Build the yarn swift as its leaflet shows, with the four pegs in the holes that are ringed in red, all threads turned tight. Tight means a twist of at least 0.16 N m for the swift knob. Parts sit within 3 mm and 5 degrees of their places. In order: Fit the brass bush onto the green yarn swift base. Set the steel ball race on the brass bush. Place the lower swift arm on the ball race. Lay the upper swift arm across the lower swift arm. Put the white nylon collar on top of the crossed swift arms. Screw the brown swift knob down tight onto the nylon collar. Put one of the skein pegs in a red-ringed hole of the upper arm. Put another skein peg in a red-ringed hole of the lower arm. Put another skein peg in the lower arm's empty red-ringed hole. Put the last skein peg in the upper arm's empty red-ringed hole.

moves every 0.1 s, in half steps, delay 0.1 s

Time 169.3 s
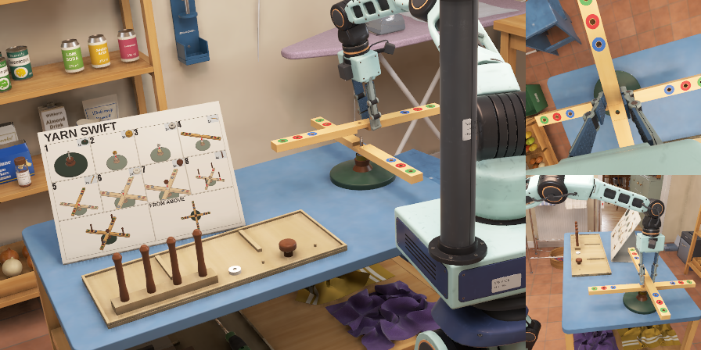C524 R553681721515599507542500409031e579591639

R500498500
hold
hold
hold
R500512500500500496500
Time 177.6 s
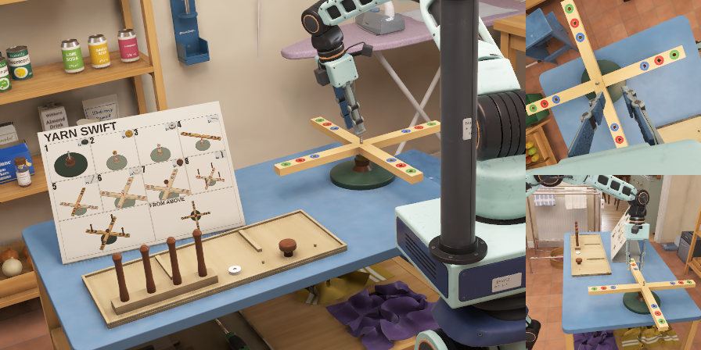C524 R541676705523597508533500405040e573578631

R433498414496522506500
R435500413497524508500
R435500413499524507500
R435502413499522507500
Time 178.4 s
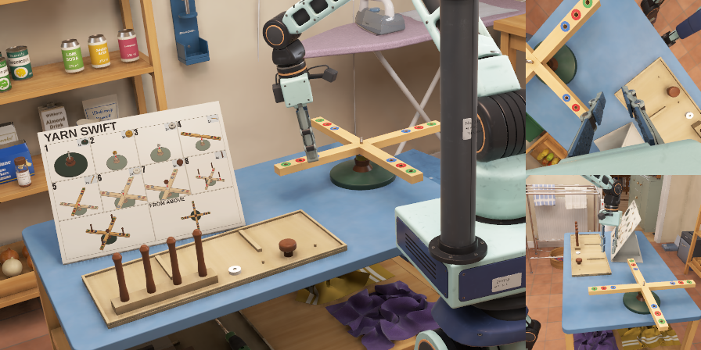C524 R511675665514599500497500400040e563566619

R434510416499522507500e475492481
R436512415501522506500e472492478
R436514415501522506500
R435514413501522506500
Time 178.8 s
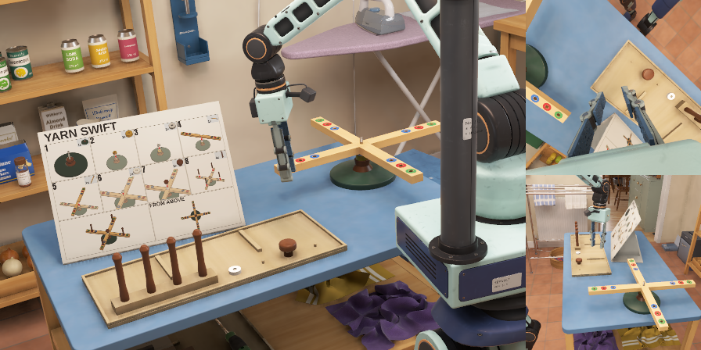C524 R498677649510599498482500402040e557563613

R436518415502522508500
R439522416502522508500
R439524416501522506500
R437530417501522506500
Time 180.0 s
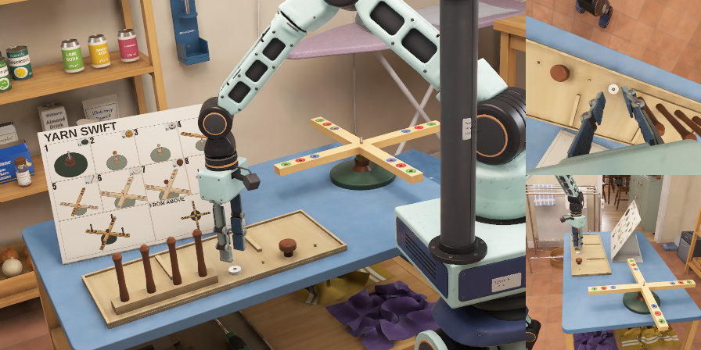C524 R467701608500600500450500413040e531571601

hold
hold
hold
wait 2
R500510500
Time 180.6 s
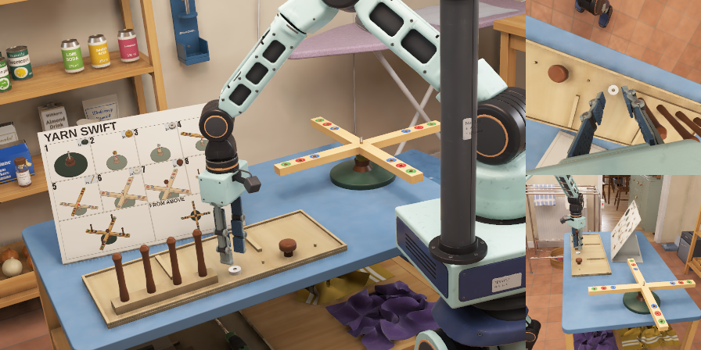C524 R467702608500600500450500413040e531572601

R498520501
R498528501
R500530500
R502528499
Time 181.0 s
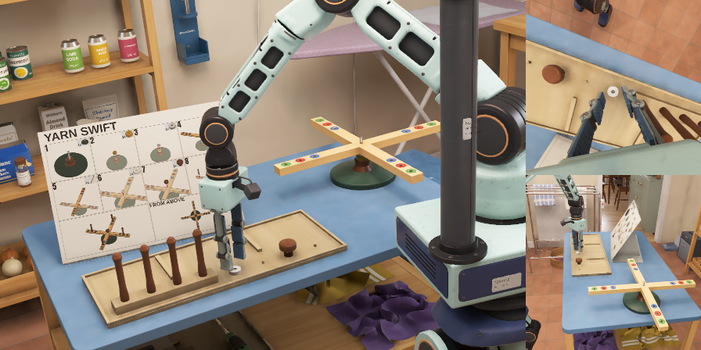C524 R466705608500600500450500413040e529574602

R500522500
R500514500
hold
R500500500
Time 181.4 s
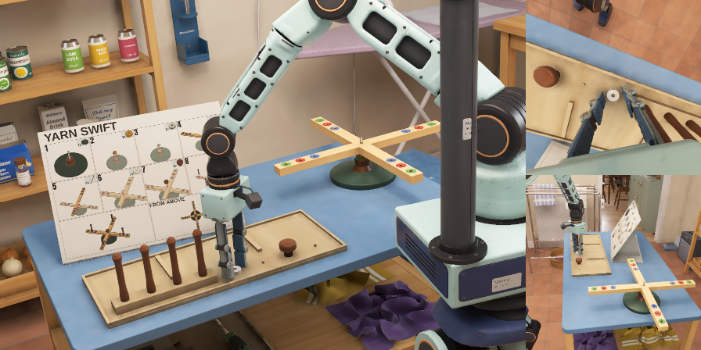C524 R466710608500600500450500413040e527577602

R500498500500500500461
hold
hold
hold
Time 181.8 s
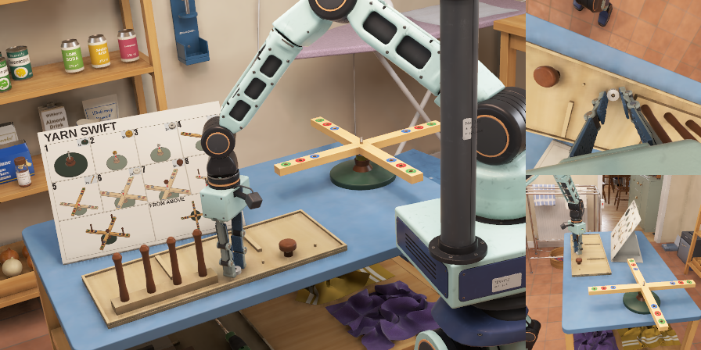C524 R466710608500600500450500413025e527577602

hold
hold
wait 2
R500480500
R504458505
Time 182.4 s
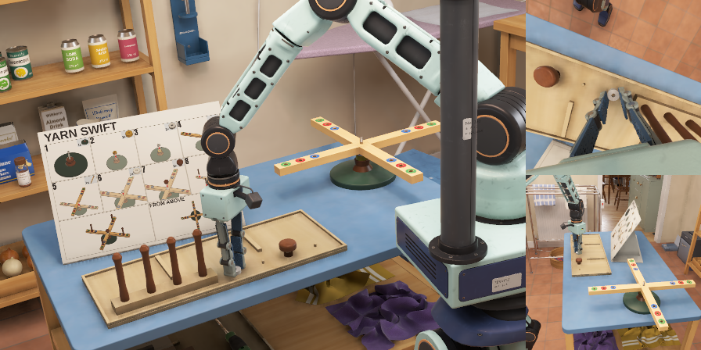C524 R467710608500600500450500413025e527577602

R516436521
R529428544
R542432562
R552440573e565468525
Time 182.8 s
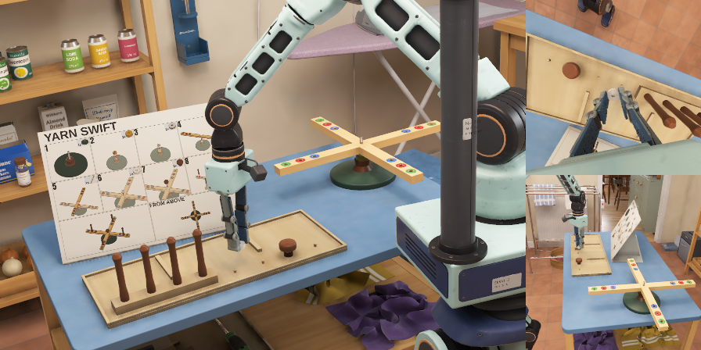C524 R471696614499600500450500413025e535569602

R557448579e563474526
R559454583e557478522
R558460581e553484519
R560464585
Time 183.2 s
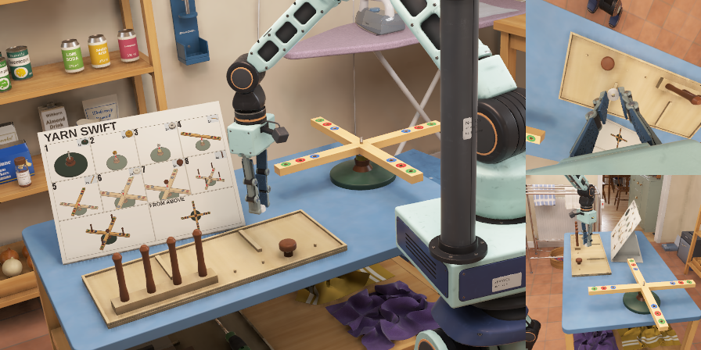C524 R483685631500600500450500413025e548562607

R560466587
R560466585
R560470587
R560472587
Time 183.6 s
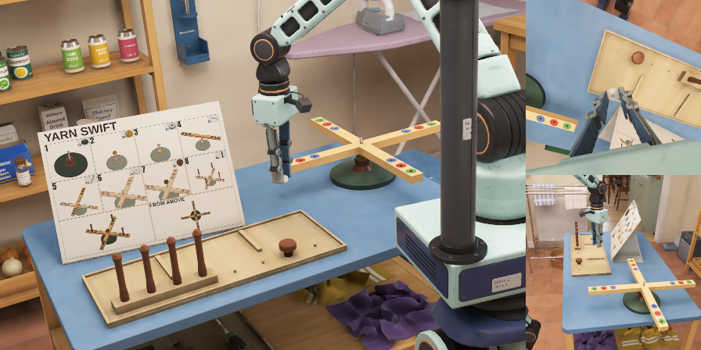C524 R496677649499600499450499413025e559560611

R560474587
R561474588
R560476587
R564478589
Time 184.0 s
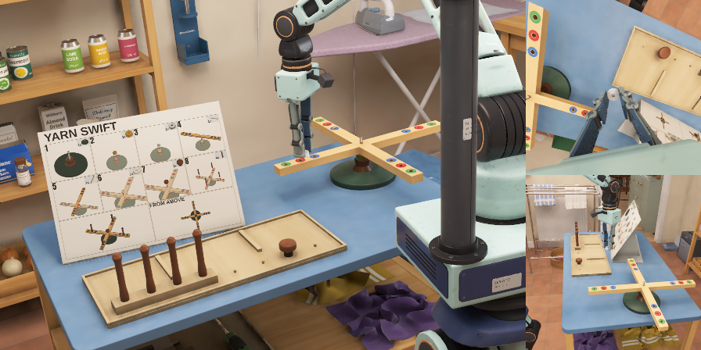C524 R510672668500600499450499413025e567561615

R564480589
R561482588
R559484589
R562488590
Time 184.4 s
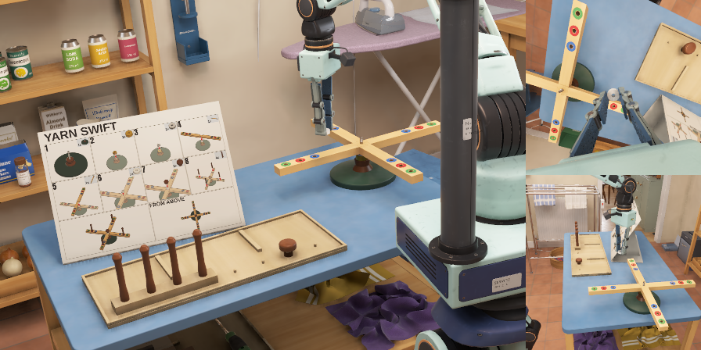C524 R522668685499600499450499413025e573566621

R563494592
R562500590502500499500
R561510588
R557522584
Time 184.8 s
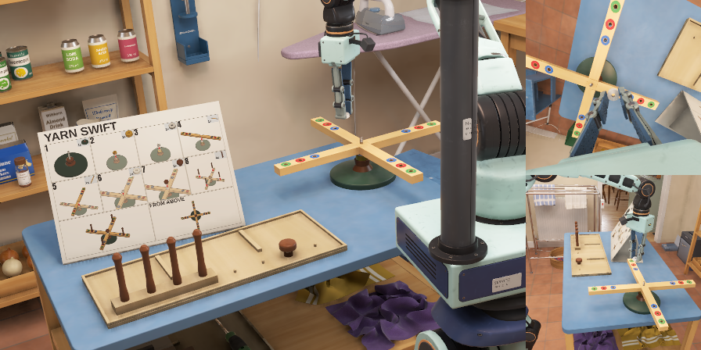C524 R535666705499600499451499413025e576576630

R542542562
R525554539
R510548517
R503534505
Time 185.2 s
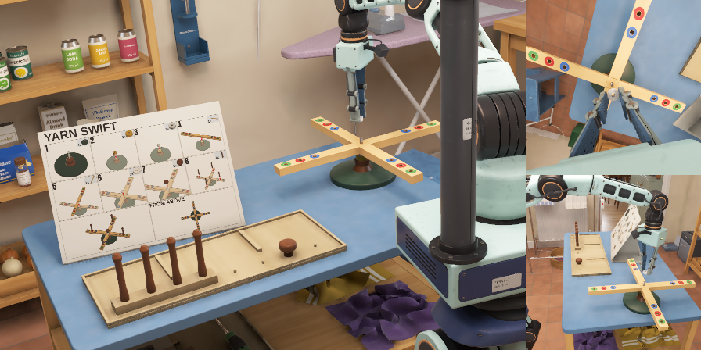C524 R545675719500600499451499413025e577590638

R500518500
hold
hold
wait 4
R505512496
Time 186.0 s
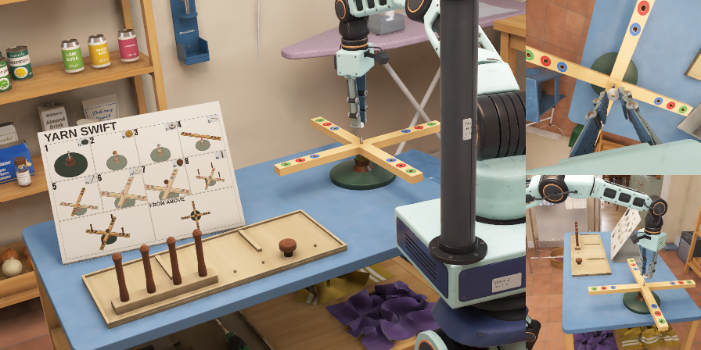C524 R545679719500600500450500413025e577592638

R509522491e516496501
R507526492
R503524496
R497522499
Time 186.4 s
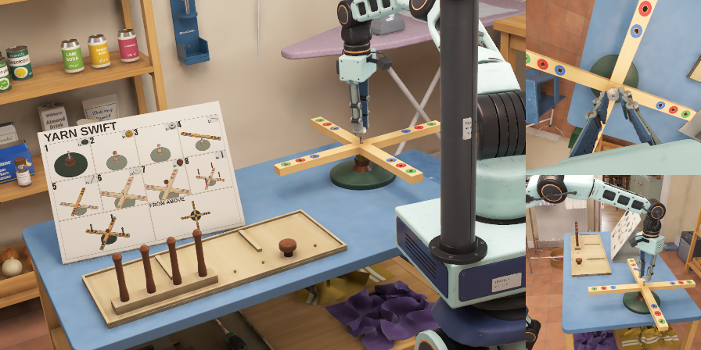C524 R546682718500600500450500413025e579591639

R499518503
R501518502
R500520500
R500518500
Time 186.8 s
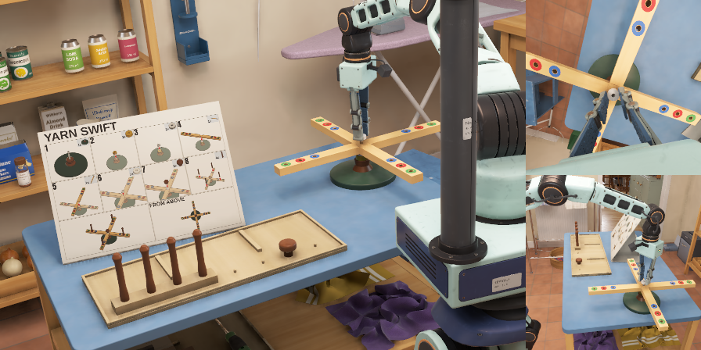C524 R546687718500600500450500413025e579593639

R500514500
R500508500
hold
hold
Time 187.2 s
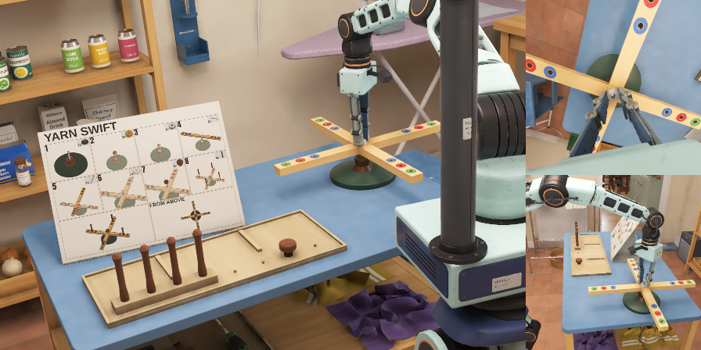C524 R546690718500600500450500413025e579594640

R500502500500500500513
hold
hold
hold
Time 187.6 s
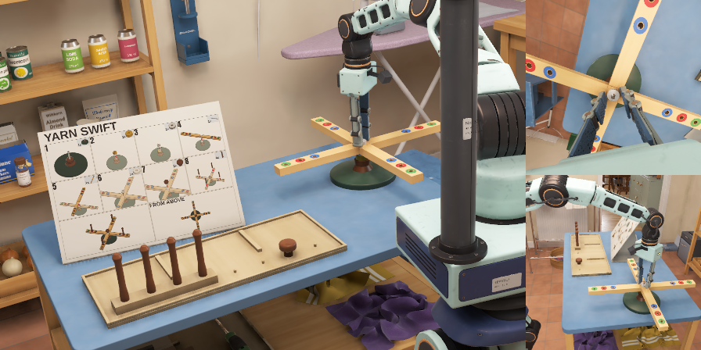C524 R546690718500600500450500413037e579594640

hold
hold
R500488500
R500470500
R495450489500498500500
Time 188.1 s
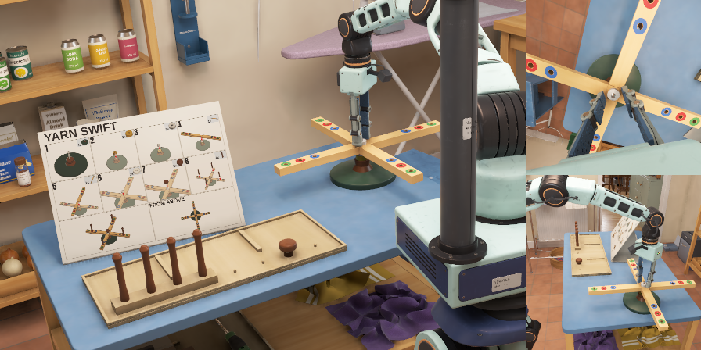C524 R546689718500600500450500413038e579594640

R484434470500494500500
R470436446500488500513
R460452424500482500500
R454472411499476498500
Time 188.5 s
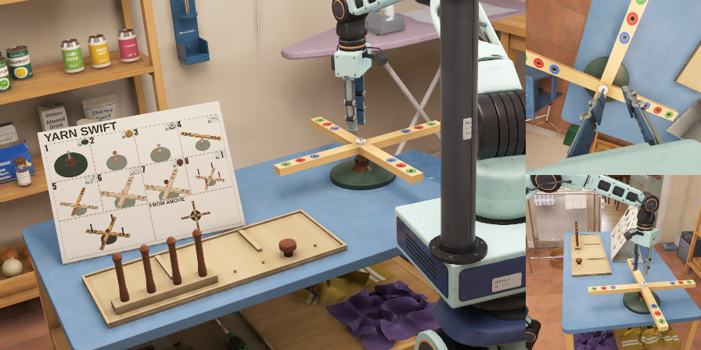C524 R541676709500600501456500410045e579583635

R451486410497474499500
R448496407498472501500e501454464
R451500406498472501500e500460467
R451504406497472499500e494464468
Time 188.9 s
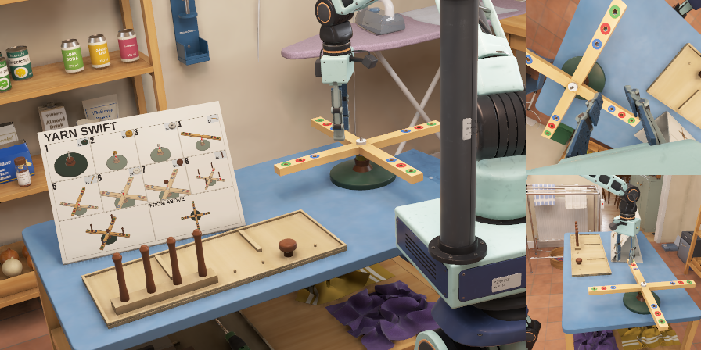C524 R531673689500600501475501403051e579569625

R450506407497472499500e488468470
R450510407498472501500e487474473
R450512407498472501500
R452516407500474500500
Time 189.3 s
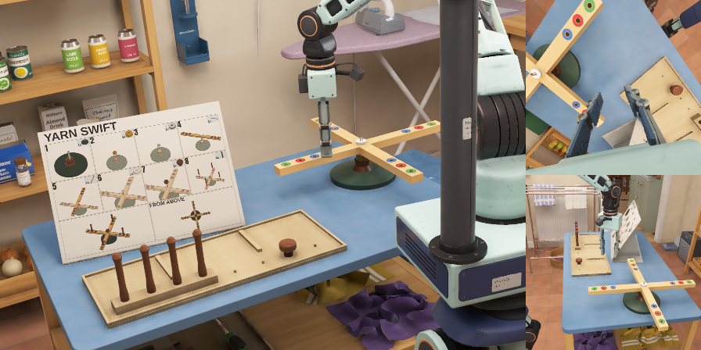C524 R521674671500600500494500400051e577561618

R450518407500472500500
R452518407497472499500
R451522406497472499500
R452526407498472501500
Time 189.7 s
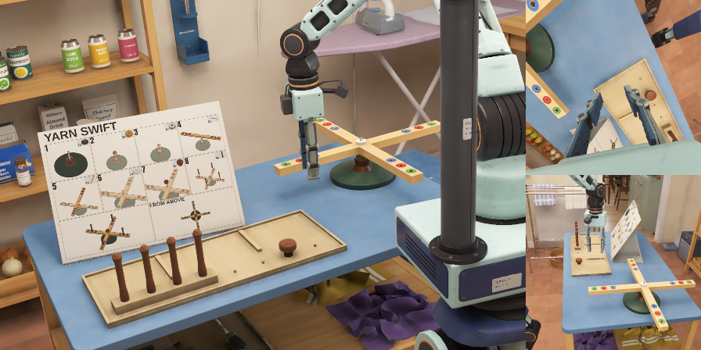C524 R509678648501600500517500401051e572558613

R453528409498472501500
R455536413500476500500
R456546415500480500500
R464554433498484501500
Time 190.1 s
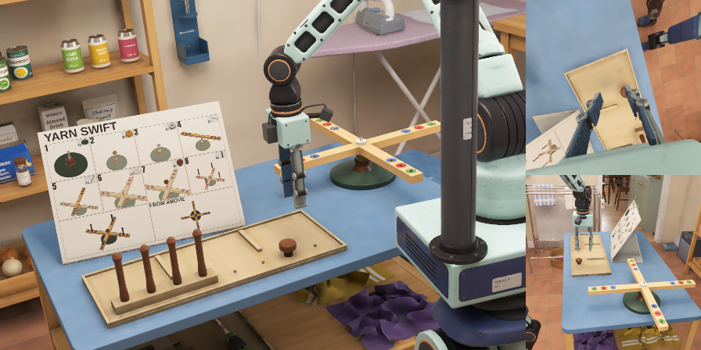C524 R499686629501600501536500407051e564558610

R478562457498490501500
R491556480
R497542493
R499524498
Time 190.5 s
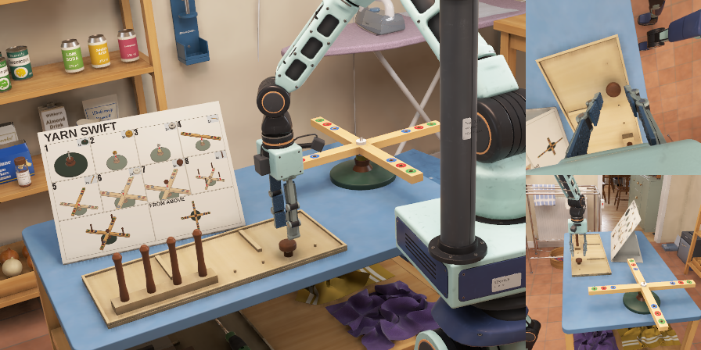C524 R495698621501600500541500409051e555563612

R500510500
hold
hold
hold
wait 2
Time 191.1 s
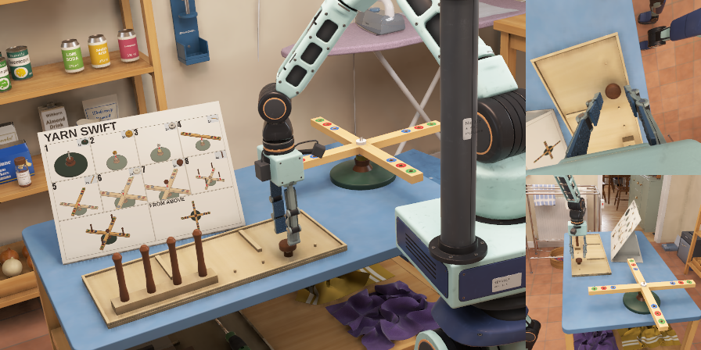C524 R495700621500600500541500409051e553565613

hold
R500514500
R498528501e491518513
R498534501
R500532500
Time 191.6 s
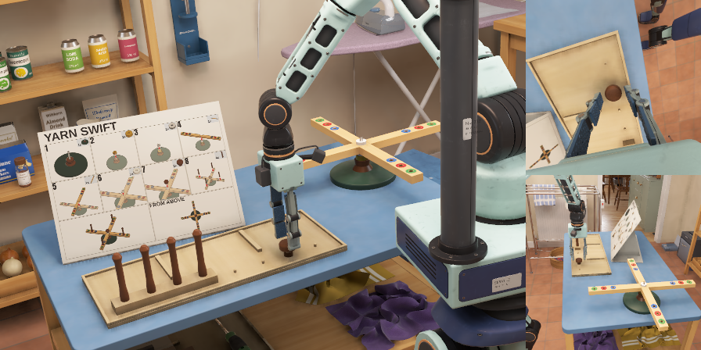C524 R495704621500600500541500409051e552567614

R499520498
hold
hold
R502500499501500502460
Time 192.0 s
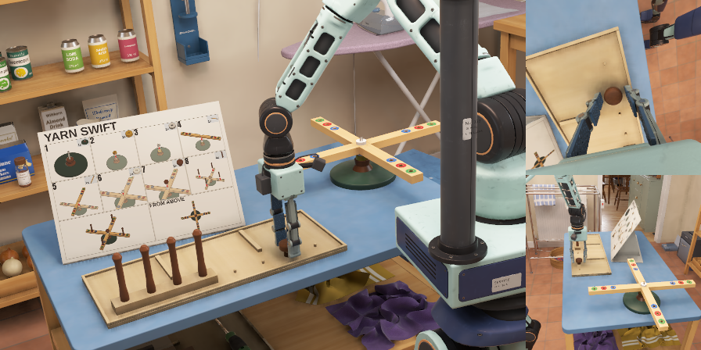C524 R495708621500600500541500409051e550569615

R500500500500500500460
R500500500500500500460
R500500500500500500460
R500500500500500500490
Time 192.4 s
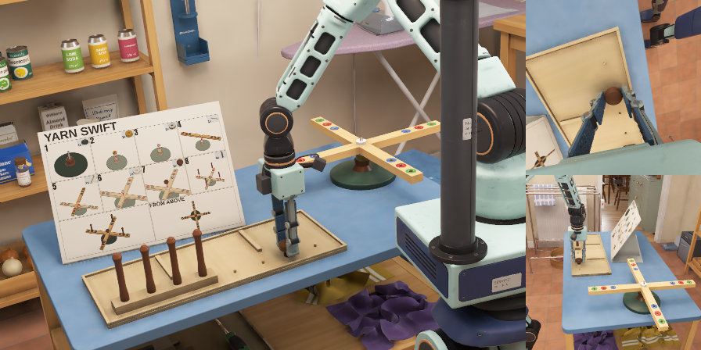C524 R495707621500600500541500409037e550569615

R500500500500500500490
R500500500500500500490
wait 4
R500480500
R502458504500498500500
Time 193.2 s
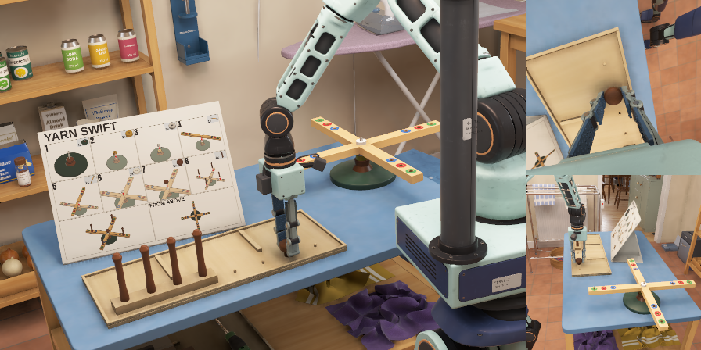C524 R495707621500600500541500409036e550569615

R512436521500496500500
R523426540500492500500
R532428560499484498500
R538434573499478498500
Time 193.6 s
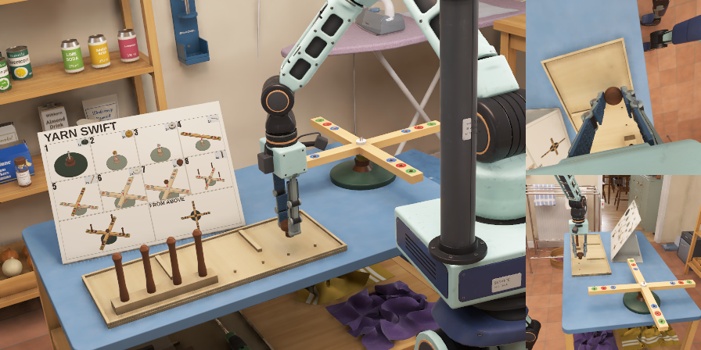C524 R497695625500600501544501410036e558562613

R543442582499474498500
R546446584500472500500
R547452586500472500500
R547458586499474498500
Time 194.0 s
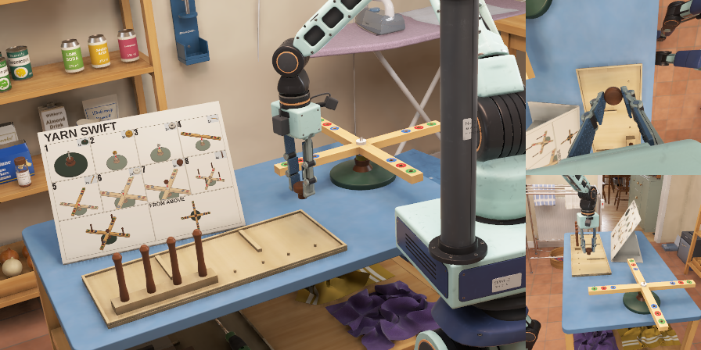C524 R505683639500600500558500419036e572559615

R548462588499474498500
R546464589500472500500e544518524
R548464593502472499500e540520525
R547468591502472499500
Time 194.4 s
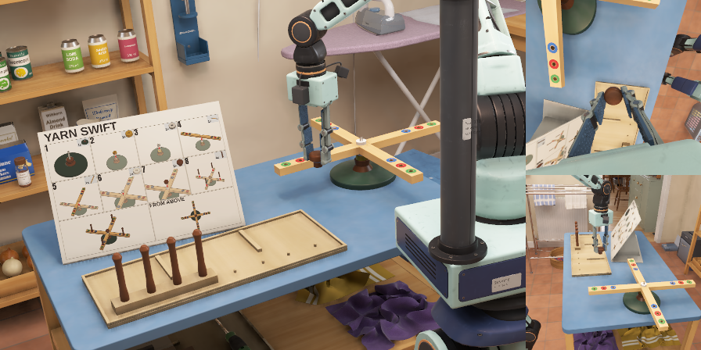C524 R516673661500600500575500434036e582562619

R547472591502472499500
R549476592502474499500
R550478593500474500500
R549482594500472500500
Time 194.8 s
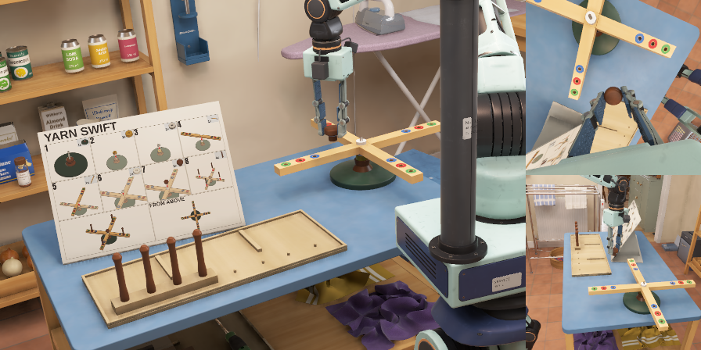C524 R527666681500600500587500451036e589568625

R547488595502472499500
R547496595504472498500
R548508593502476499500
R545522587502482499500
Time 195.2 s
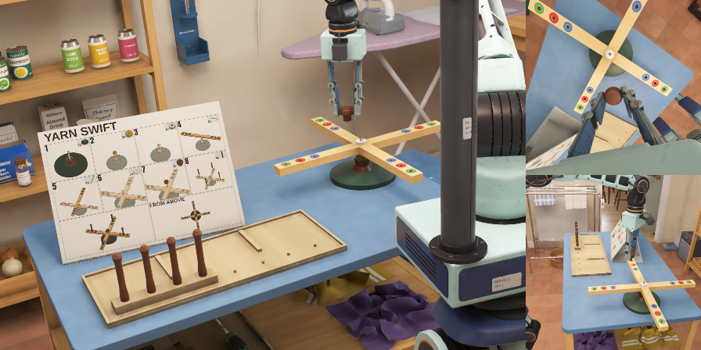C524 R538663701500600499596500471036e590578632

R532540564502488499500
R516552539
R506548517504498498500
R503534505
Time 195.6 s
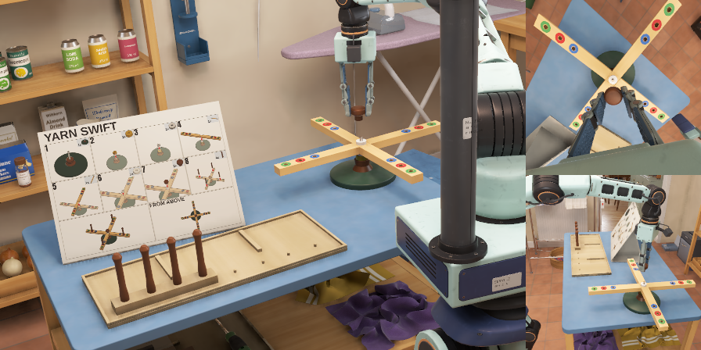C524 R545671715500600499598500480036e587591639

R500516500
hold
hold
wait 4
R503512505
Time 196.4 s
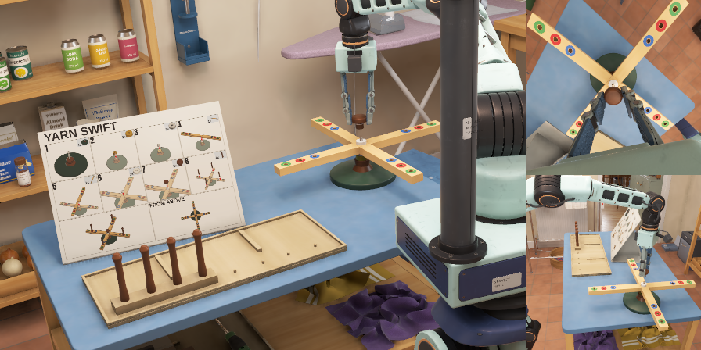C524 R545676716500600500598500480036e587593640

R504524509
R503528507
R501524502
R500518500
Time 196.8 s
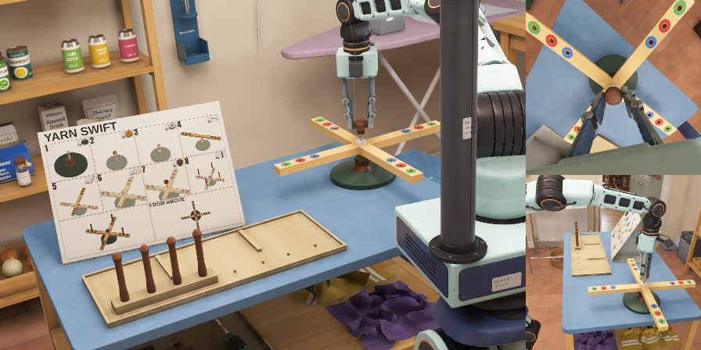C524 R546680717500600500598500480036e587595641

R500514500
R500512500
R500510500e506512504
Re505508502
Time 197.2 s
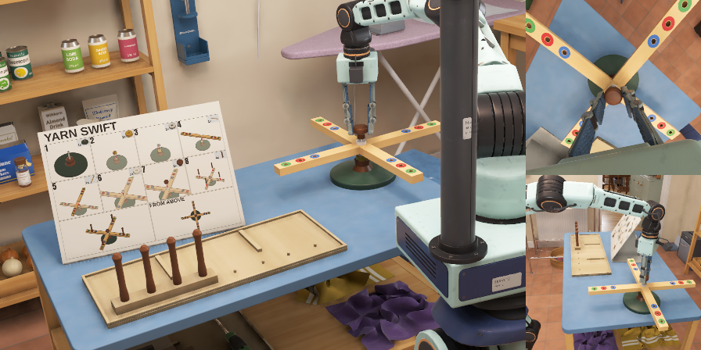C524 R546683717500600500598500480036e587597641

hold
hold
hold
R499504498500546500500
R499504498501592502500
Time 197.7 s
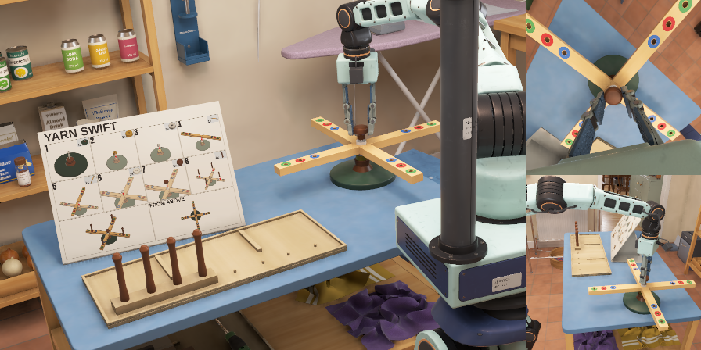C524 R546683717500600501598500480036e588597641

R499504498501608502500
R499504498499612503500
R499502498499612503500
R499502498500612500500e490496498
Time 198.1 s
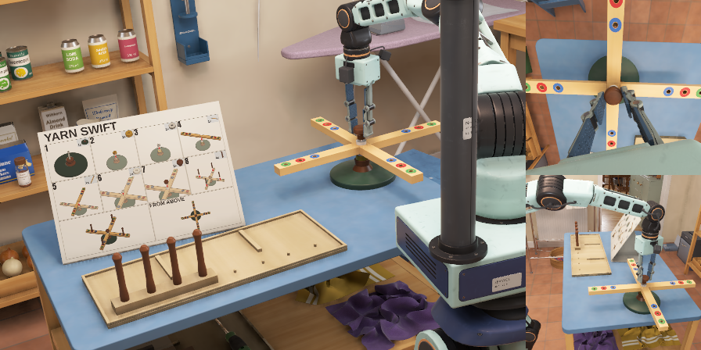C524 R546684718500600501558500419036e585595640

R499502498500612500500
R499502498501612502500
R501502497501612502500
R498502496500612500500
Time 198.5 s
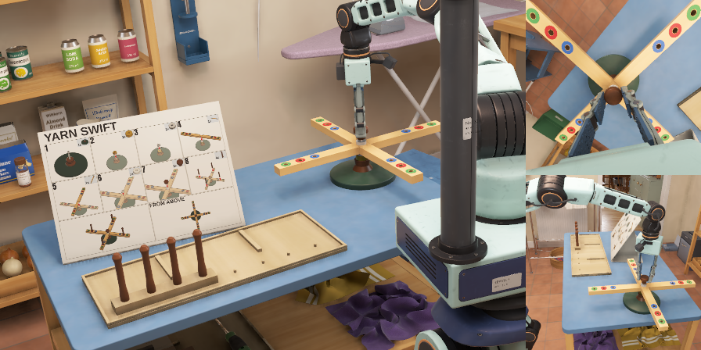C524 R546684718500600500490500400036e582594640

R498502496500612500500
R498502496500612500500
R498502496500612500500
R498502496500612500500
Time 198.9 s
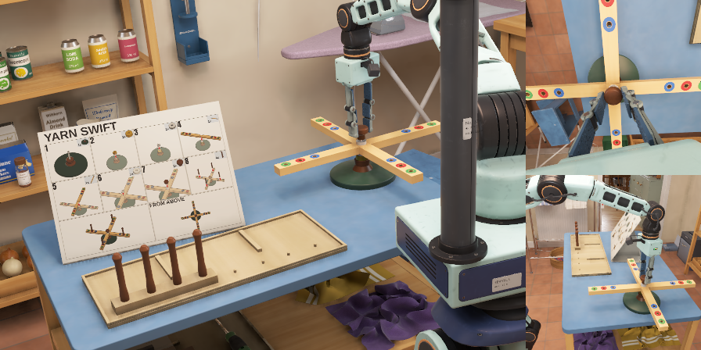C524 R546684718500600501414501449036e579591639

R498502496500612500500
R498502496501612502500
R498502496501612502500e489494496
R498502496499612503500
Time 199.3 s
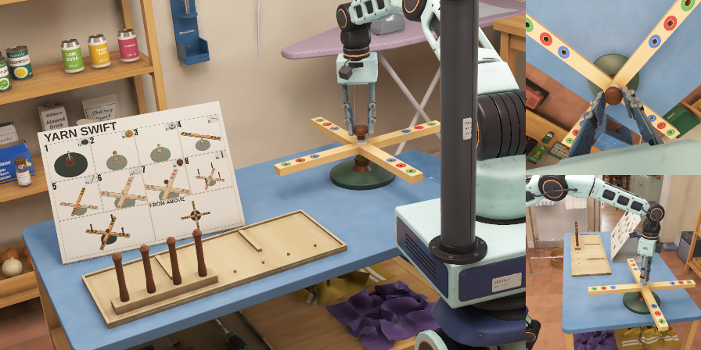C524 R546684718501600501402501520036e574590637

R498502496499612503500
R497502495501612502500
R496502495501612502500
R496502497501612502500
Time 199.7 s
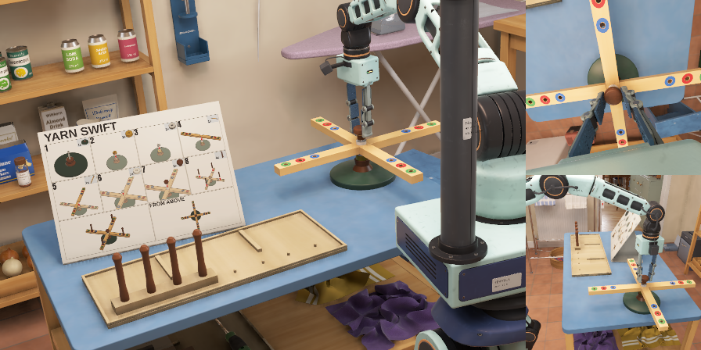C524 R546684718501600500458500591036e571590637

R496502497501612502500
R496502497501610502500
R496502497501610502500
R496502497500604500500
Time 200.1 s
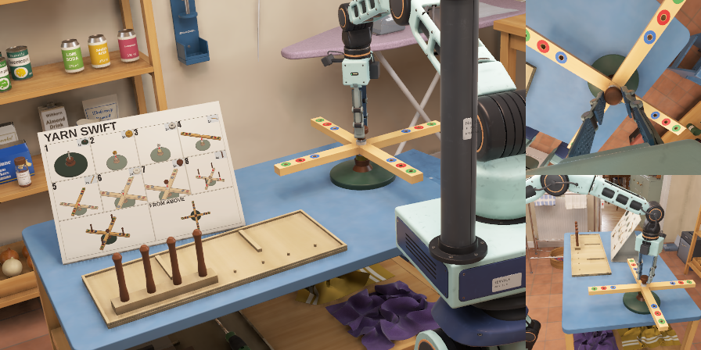C524 R546684718500600500538500592036e567589636

R496502497500566500500e492498497
hold
R496502497500504500500
hold
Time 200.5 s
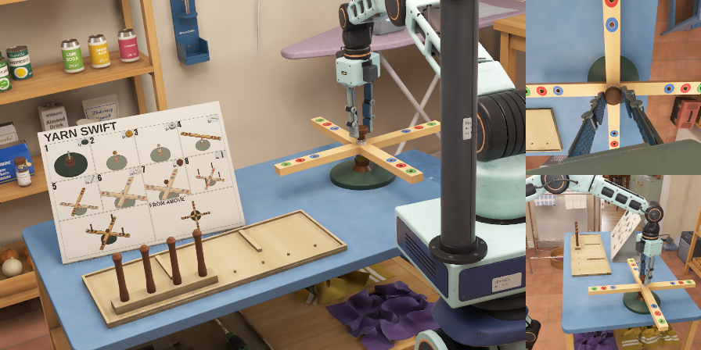C524 R546684718500600500578500563036e565589635

R496502497500500500514
hold
hold
hold
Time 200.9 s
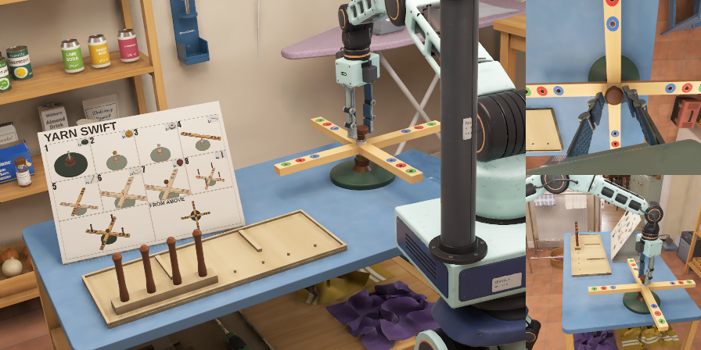C524 R546684717500600500578500562044e565589635

R500500500500492500500
R500500500499454498500
R500500500499412498500
R501500502500394500500
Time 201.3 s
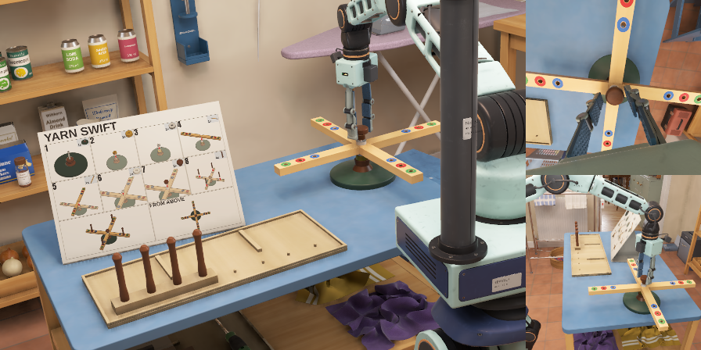C524 R546684717500600500568500573050e566589635

R503500501500390500500
R500500500499390498500
R500500500499388498500
R500500500500390500500
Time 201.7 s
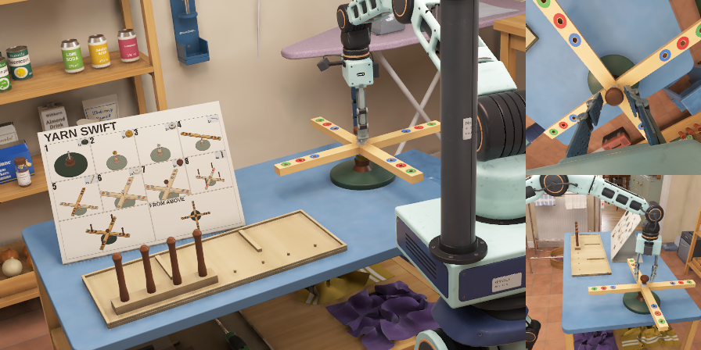C524 R546684717501600500483500599050e569589636

R502500499500390500500e526502508
R500500500499390498500
R500502500499390498500
R500500500497388499500
